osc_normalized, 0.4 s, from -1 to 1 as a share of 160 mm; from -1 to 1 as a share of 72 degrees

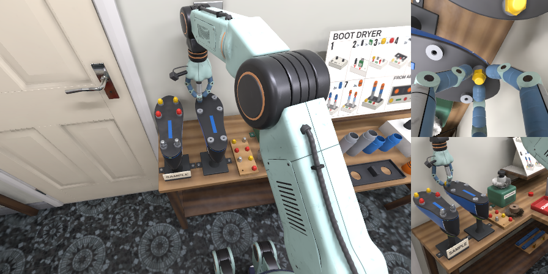R 597 132 201, 0 -1 -100, 99 -13 1, 23, tips 0 -20 147, 17 9 146, -17 9 147. Base. Head -9 52. Camera 55 198 647, 61 -10 -79, -16 -99 0

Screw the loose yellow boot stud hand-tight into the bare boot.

[0.000, 0.000, 0.000, 0.000, 0.005, 0.652, 0.67, 0.000, 0.000, 0.000, 0.000, 0.000, 0.000, 0.000, 0.000, 0.000, 0.000, 0.000, 0.000, 0.000, 0.000]
